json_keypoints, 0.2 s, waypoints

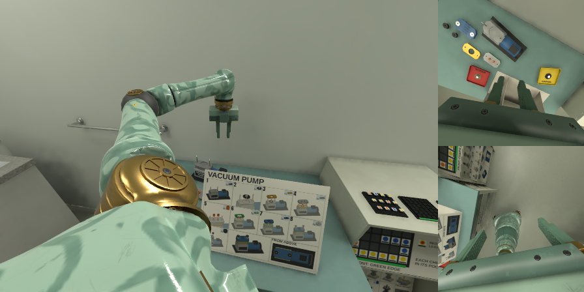R 447 -157 1184, 0 0 -100, 0 -100 0, 110. L 318 630 1178, 0 1 -100, 93 -36 0, 30. Base. Head 67 33. Camera 66 83 1516, 33 77 -55, 92 -39 0
{"right": {"points": [447.8, -156.6, 1303.6, 447.4, -91.7, 1183.6, 447.4, -221.7, 1183.7]}, "left": {"points": [317.3, 629.3, 1297.8, 341.0, 621.3, 1177.8, 294.5, 639.4, 1177.8]}, "base": [0.0, 0.0, 0.000], "head": [1.169, 0.580]}

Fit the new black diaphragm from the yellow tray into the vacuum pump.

{"right": {"points": [448.4, -156.9, 1303.5, 447.9, -91.9, 1183.5, 447.9, -221.9, 1183.6]}, "left": {"points": [317.7, 629.0, 1298.0, 341.4, 621.0, 1178.0, 294.9, 639.2, 1178.0]}, "base": [25.5, -15.8, -0.035]}
